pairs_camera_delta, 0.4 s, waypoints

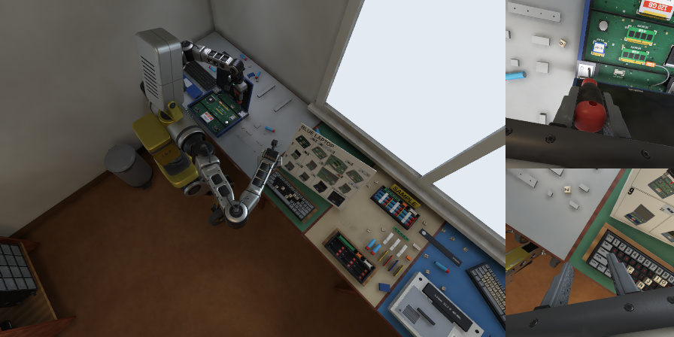R 81 -15 1207, 3 16 99, 100 3 -4, 48. L -81 -419 1378, 1 42 91, -62 -71 33, 32. Base. Camera 1268, -2 -41 -91

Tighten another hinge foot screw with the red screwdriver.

R: position x=+0 y=+0 z=+0 | L: position x=+0 y=+0 z=+3 rotation rx=+1.3 ry=+19.8 rz=+44.3 grip=-2 | base forward=+0 left=+0 turn_left=+0.0
